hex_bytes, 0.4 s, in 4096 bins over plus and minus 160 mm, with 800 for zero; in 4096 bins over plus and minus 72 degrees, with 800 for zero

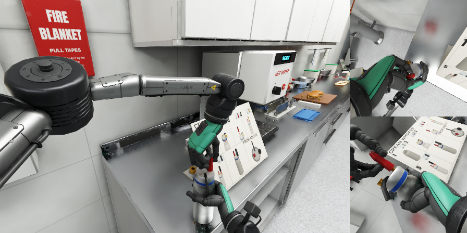R 57 420 407, -89 4 45, 45 -3 89, 34, tips 16 15 124, 21 67 123, 4 61 124, -12 66 121, -27 82 109. L 97 303 391, 39 92 3, 91 -39 10, 13, tips 16 -33 124, 23 -60 124, 6 -62 125, -10 -40 61, -21 -40 55. Base. Camera 534, 0 39 92, 100 1 0

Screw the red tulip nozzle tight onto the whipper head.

800800800800800800CB38008008008088138138008008007F38068017FB7FC80C81080C80780660CCD2FFC7F381A80E8008008008017F680C8027F47D87F27F87DF800800800
